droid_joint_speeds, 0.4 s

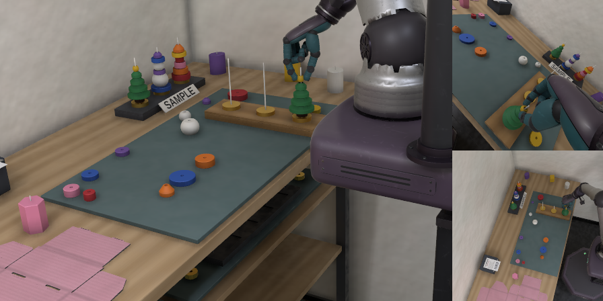R joints 48 39 -12 100 57 59 -112, 392 -295 977, -6 17 -98, 94 34 0, 4, tips 15 33 124, 16 59 125, 7 44 67, -10 41 59, -22 40 54. Torso joints 748. Base. Camera -330 1080 1504, 51 -75 -41, -84 -54 -7

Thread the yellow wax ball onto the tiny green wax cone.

[0.00, 0.00, 0.00, 0.00, 0.00, 0.00, -0.01, 0.88, -0.002, -0.029, 0.003, -0.002, 0.023, 0.002, 0.000, 0.000, 0.000, 0.000, 0.000, 0.000, 0.000, 0.000, 0.000, 0.000, 0.000, 0.000, 0.000]
